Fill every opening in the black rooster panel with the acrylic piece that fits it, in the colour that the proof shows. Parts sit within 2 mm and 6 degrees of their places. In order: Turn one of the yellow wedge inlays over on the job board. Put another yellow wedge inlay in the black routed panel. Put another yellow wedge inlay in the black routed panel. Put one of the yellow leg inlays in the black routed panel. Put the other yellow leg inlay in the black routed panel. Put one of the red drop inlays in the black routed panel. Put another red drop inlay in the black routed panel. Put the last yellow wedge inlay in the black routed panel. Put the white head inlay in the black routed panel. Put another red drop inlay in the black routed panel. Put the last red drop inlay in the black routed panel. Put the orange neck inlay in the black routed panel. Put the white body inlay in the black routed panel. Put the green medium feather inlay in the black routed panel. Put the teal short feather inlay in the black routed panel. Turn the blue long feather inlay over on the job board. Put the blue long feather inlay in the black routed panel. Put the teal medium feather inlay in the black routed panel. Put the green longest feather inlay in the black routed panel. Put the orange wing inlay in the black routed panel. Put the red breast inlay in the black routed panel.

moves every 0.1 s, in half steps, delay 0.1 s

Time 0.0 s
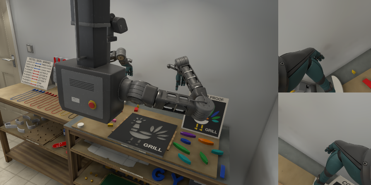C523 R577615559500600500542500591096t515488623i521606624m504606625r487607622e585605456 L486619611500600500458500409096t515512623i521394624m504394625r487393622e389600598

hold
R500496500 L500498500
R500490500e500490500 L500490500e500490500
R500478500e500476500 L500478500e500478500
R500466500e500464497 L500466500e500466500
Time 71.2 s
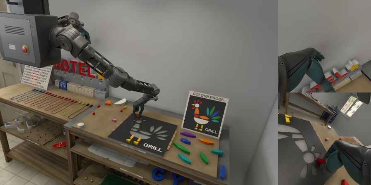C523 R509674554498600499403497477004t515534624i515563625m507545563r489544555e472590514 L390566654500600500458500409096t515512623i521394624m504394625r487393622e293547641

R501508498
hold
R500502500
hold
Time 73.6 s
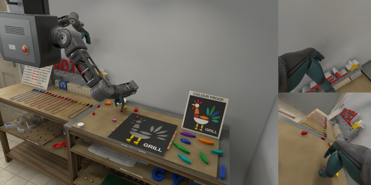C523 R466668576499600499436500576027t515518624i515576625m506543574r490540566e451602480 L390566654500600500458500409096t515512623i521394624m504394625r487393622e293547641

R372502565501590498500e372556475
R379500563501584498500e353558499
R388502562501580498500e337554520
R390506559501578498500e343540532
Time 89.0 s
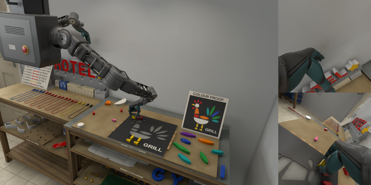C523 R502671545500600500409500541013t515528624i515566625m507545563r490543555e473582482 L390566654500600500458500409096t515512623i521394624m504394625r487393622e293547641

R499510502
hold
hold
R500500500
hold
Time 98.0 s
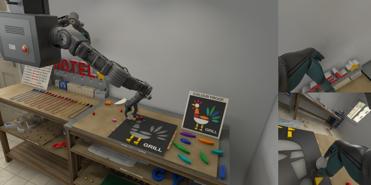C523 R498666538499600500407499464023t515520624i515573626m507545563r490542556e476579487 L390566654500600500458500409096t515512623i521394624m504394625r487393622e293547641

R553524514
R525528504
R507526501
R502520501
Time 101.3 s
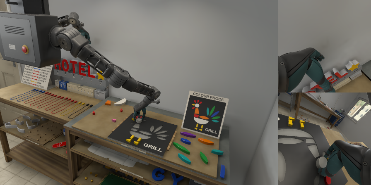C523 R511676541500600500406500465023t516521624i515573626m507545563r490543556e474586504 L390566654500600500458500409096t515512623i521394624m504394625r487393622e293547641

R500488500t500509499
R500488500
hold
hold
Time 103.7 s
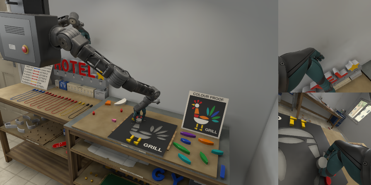C523 R511676541500600501407500463025t515520624i515573626m507545563r490543556e474586503 L390566654500600500458500409096t515512623i521394624m504394625r487393622e293547641

Rt501496500i500504500
R500496500t500495500i500506500m500499503r500499502
R500494500i500504500m500499507r500499505
R500488500t500498500m500498507r500499505
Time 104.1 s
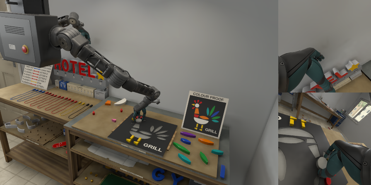C523 R511675541500600501407501463032t515515624i515579626m507544566r490542558e475586503 L390566654500600500458500409096t515512623i521394624m504394625r487393622e293547641

R500484500m500500506r500499506
R500476500500502500500m500500504r500499505
R498472503500508500500m500500503r500499504
R494474508500522500500
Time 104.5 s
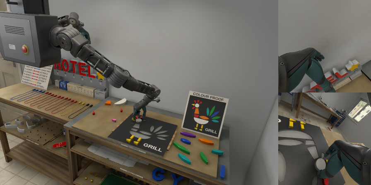C523 R511671541500600501406501465032t515514624i515579626m507543573r490541565e475584500 L390566654500600500458500409096t515512623i521394624m504394625r487393622e293547641

R487480513500540500500
R480490520499562502500
R475498526500580503500
R471502531502592501500
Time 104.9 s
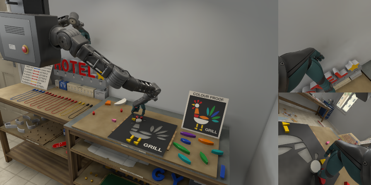C523 R507668545500600501400500504032t515514624i515579626m507543574r490540566e474585493 L390566654500600500458500409096t515512623i521394624m504394625r487393622e293547641

R470502532500598500500e477500426
R468502534499602502500e472496419
R470502535500604500500
R468502534502604501500
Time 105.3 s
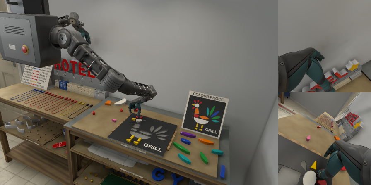C523 R501668552501600500427501568032t515514624i515579626m507543574r490540566e468584478 L390566654500600500458500409096t515512623i521394624m504394625r487393622e293547641

R467502532502602501500
R468502531502596501500e454504439
R471502531501588498500e433532455
R471502531500582500500e414558470
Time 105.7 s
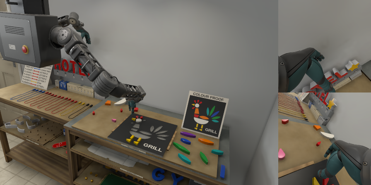C523 R495668559500600500485500599032t515514624i515579626m507543574r490540566e458586465 L391566654500600500458500409096t515512623i521394624m504394625r487393622e293547641

R468502531500582500500e404570486
R470502532502582501500e391580506
R470500532501584498500e368592531
R467500535500584500500e363592555
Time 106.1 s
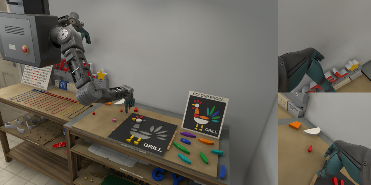C523 R489668565500600501542499591032t515514624i515579626m507543574r490540566e436603466 L390566654500600500458500409096t515512623i521394624m504394625r487393622e293546641

R466500537500588500500e361582579
R467502535497592500500e390562584
R466502537497594500500e435540579
R470498535497592498500e478526570
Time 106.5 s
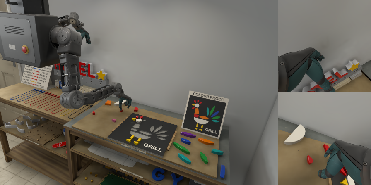C523 R484668570500600501584500554032t515514624i515579626m507543574r490540566e417614478 L390566654500600500458500409096t515512623i521394624m504394625r487393622e293547641

R475500529497582498500e506518561
R480504522497564498500e520512549
R489508514498542499500e522506533
R494512508498524499500e520502516
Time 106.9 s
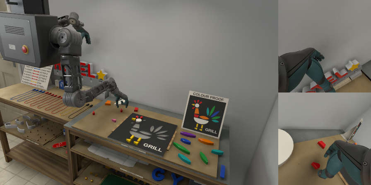C523 R479669576501600500600499502032t515514624i515579626m507543574r490540566e417618492 L390566654500600500458500409096t515512623i521394624m504394625r487393622e293547641

R498514503e519498505
R500514500500502500500e518496496
R501510498500500500500e515496494
R501506498
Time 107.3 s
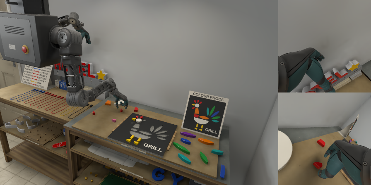C523 R479672576502600500600498497032t515514624i515579626m507543574r490540566e420618492 L390566654500600500458500409096t515512623i521394624m504394625r487393622e293547641

R499504502
R499502502
hold
hold
hold
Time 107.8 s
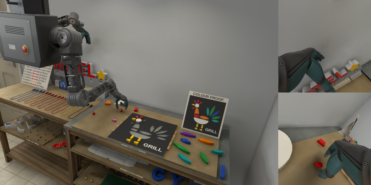C523 R479672576502600500600498497032t515514624i515579626m507543574r490540566e420618492 L390566654500600500458500409096t515512623i521394624m504394625r487393622e293547641

hold
R496502502t500505500i500495500
R495506503502500501500
R496510505t500505500i500495500
R499512502t500504500i500494500
R500516500t500504500i500494500
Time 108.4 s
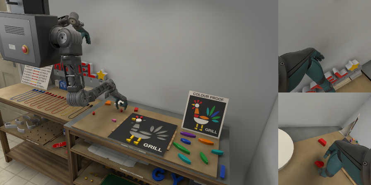C523 R478674577501600501600499497023t515520624i515573626m507543574r490540566e420618492 L390566654500600500458500409096t515512623i521394624m504394625r487393622e293547641

R500516500t500504500i500494500
R500514500t500504500i500494500
R500508500t500504500i500494500
Rt500504500i500494500
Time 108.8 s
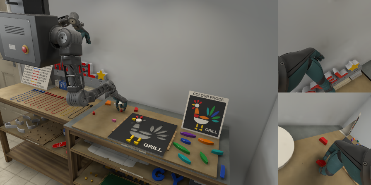C523 R478677577501600501600499497014t515525624i515565626m507543574r490540566e420618493 L390566654500600500458500409096t515512623i521394624m504394625r487393622e293547641

Rt499505500i500494500
Rt500505500i501494500
Rt500505500i501493500
Rt500501499i500497499
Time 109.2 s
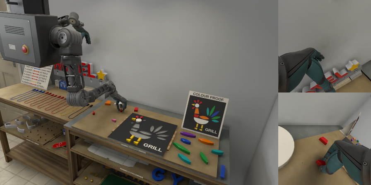C523 R478677577501600501600499497007t515529625i516559626m507543574r490540566e420618493 L390566654500600500458500409096t515512623i521394624m504394625r487393622e293547641

Rt501505498i501494497r500500499
R500502500t501510497i502490496m500500497r500500497
hold
Rm500500497r500500497
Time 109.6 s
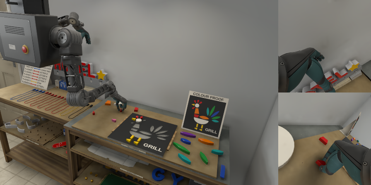C523 R478677577501600501600499497006t515529624i516557625m507543571r490541563e420618493 L390566654500600500458500409096t515512623i521394624m504394625r487393622e293547641

R500498500i501492497m500500497r500500497
R500488500m500500497
R501478498500498500500m500500497r500500497
R509466495500490500500
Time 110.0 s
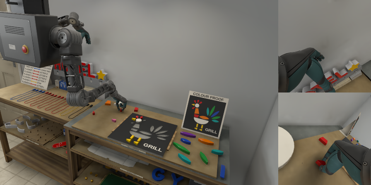C523 R478675577501600501600499497006t515529624i516558625m507543568r490541561e420618493 L390566654500600500458500409096t515512623i521394624m504394625r487393622e293547641

R521458486500478500500m500500497r500501497
R545462469500450500500e562464424
R567472454500424500500m500500497r500501498e598436391
R580484443500410500500e620406383
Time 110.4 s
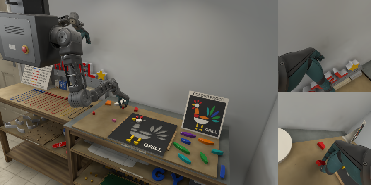C523 R485667572501600500595499530006t515529624i516558625m507544565r490542557e431611478 L390566654500600500458500409096t515512623i521394624m504394625r487393622e293547641

R579492445500408503500
R570496453500418503500m500501499r499501499e610386431
R561496461502430501500e595396460
R553498465503440500500e598388483
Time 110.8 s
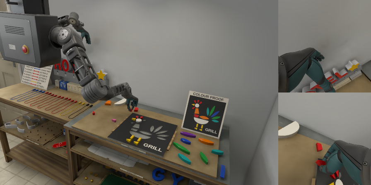C523 R498666563500600500563500578007t515529624i516558625m507544563r489543556e454589463 L390566654500600500458500409096t515512623i521394624m504394625r487393622e293547641

R550498468501446498500
R539496477500462500500
R526498487500476500500
R514500488502482501500
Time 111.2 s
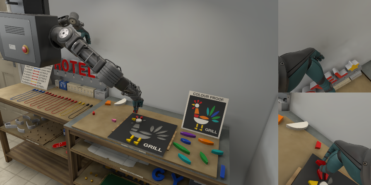C523 R506666558500600500537500593007t515529624i516558625m507545563r489543556e471568466 L390566654500600500458500409096t515512623i521394624m504394625r487393622e293547641

R512498491502480501500e552428541
R516496492500480500500e549430548
R521498489498484499500e530456533
R521500486498484499500e510488513
